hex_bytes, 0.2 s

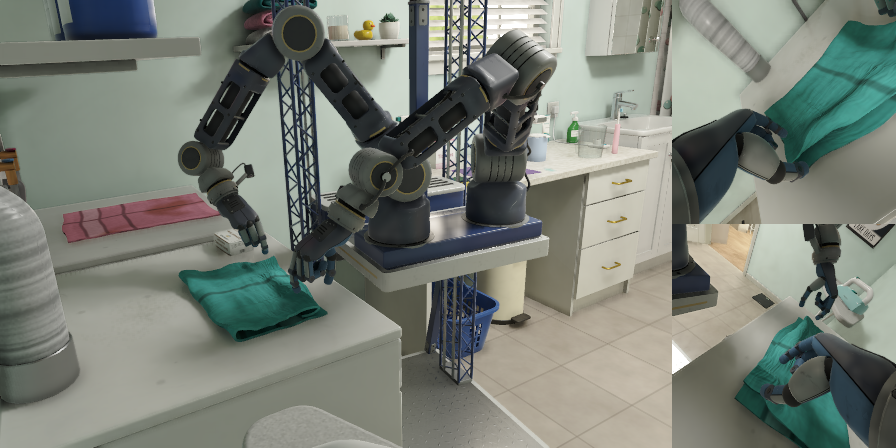R -178 371 1013, 25 96 15, 52 0 -86, 23, tips 13 16 104, 13 66 105, 5 36 62, -8 34 55. L -56 371 817, -7 99 12, 88 0 48, 28, tips 13 -13 104, 12 -71 105, 6 -37 62, -9 -33 55. Camera 427, -1 31 95, 100 5 0

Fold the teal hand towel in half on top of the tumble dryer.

72A8CD73E81177D7EDA4B8037EC80180880E8018008008008008008008DF7F07AF7C771EAA5A1B801812800800800800800800800800800800
